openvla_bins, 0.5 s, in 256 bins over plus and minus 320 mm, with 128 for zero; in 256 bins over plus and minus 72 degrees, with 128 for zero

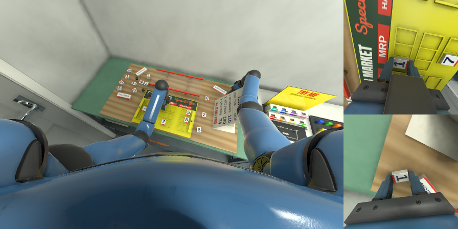R 483 -169 912, -6 29 96, -94 30 -15, 44. L -55 -62 851, 1 44 90, -29 86 -42, 39. Base. Camera 1591, 0 -44 -90

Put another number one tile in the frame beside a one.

128 128 128 128 128 128 81 128 128 128 128 128 128 146 128 128 128
